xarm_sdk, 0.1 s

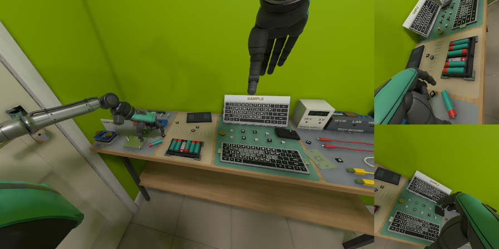R 495 51 338, 0 0 -100, 100 0 0, 96, tips 15 -12 123, 21 106 124, 4 106 125, -13 107 122, -28 104 102. L 482 414 61, 0 0 -100, -80 60 0, 54, tips 14 0 124, 15 -94 125, 6 -43 74, -10 -40 66, -21 -39 60. Base. Camera 167 42 449, 69 41 -60, 45 -89 -9
right.set_servo_cartesian([494.6, 50.7, 338.2, 179.9, 0.0, 90.0])
right.set_gripper_position(850)
right.move_thumb(15.0, -12.1, 123.0)
right.move_index(21.1, 105.7, 124.2)
right.move_middle(4.0, 106.3, 125.3)
right.move_ring(-12.5, 106.7, 121.6)
right.move_little(-28.1, 104.4, 102.2)
left.set_servo_cartesian([481.6, 414.3, 60.5, 179.8, 0.0, -127.1])
left.set_gripper_position(476)
left.move_thumb(14.5, 0.2, 124.2)
left.move_index(15.1, -93.9, 125.2)
left.move_middle(6.3, -43.2, 73.9)
left.move_ring(-9.8, -40.0, 66.1)
left.move_little(-21.4, -39.2, 59.8)
base.move(0.0, 0.0, 0.0)

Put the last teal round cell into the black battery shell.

right.set_servo_cartesian([494.4, 51.0, 337.9, 179.9, 0.0, 90.0])
right.move_thumb(14.9, -12.0, 123.1)
right.move_index(21.1, 105.6, 124.3)
left.set_servo_cartesian([483.2, 413.9, 48.1, 179.8, 0.0, -127.6])
left.set_gripper_position(474)
left.move_index(14.9, -93.6, 124.9)
left.move_middle(6.3, -43.3, 73.6)
left.move_ring(-9.8, -40.0, 66.2)
left.move_little(-21.1, -39.3, 59.3)
